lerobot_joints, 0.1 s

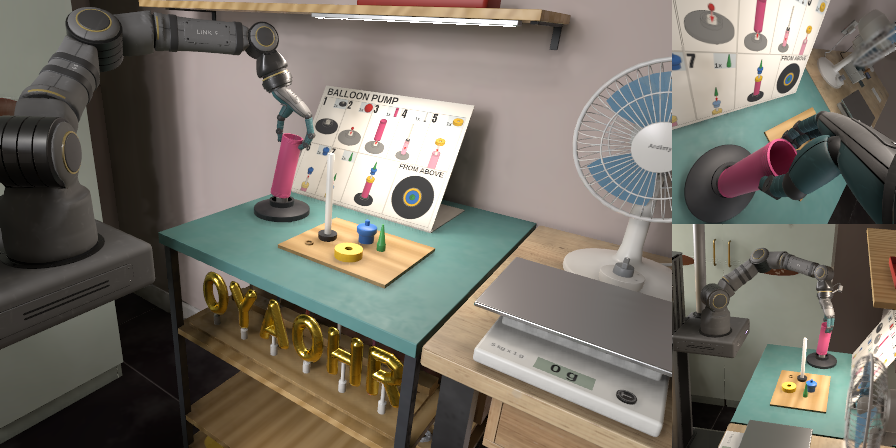R joints 139 -52 104 77 33 68 44, 558 -79 1055, -7 18 -98, 32 -93 -20, 40, tips 13 13 104, 18 66 106, 4 66 105. Torso joints 580. Base. Camera -267 -778 1300, 76 53 -38, 58 -81 5
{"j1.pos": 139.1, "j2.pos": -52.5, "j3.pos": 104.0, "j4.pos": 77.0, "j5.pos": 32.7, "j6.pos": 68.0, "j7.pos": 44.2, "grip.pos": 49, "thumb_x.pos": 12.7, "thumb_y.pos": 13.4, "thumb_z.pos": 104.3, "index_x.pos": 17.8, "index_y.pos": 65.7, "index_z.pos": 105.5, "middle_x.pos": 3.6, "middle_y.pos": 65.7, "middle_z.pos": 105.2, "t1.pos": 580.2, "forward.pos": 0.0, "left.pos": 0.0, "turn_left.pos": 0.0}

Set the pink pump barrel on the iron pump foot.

{"j1.pos": 138.5, "j2.pos": -51.7, "j3.pos": 104.6, "j4.pos": 79.3, "j5.pos": 33.1, "j6.pos": 65.4, "j7.pos": 41.7, "grip.pos": 30, "thumb_x.pos": 13.6, "thumb_y.pos": 28.6, "thumb_z.pos": 101.5, "index_x.pos": 17.2, "index_y.pos": 55.4, "index_z.pos": 104.2, "middle_x.pos": 3.8, "middle_y.pos": 59.9, "middle_z.pos": 104.0, "t1.pos": 580.2, "forward.pos": 0.0, "left.pos": -0.1, "turn_left.pos": 0.0}
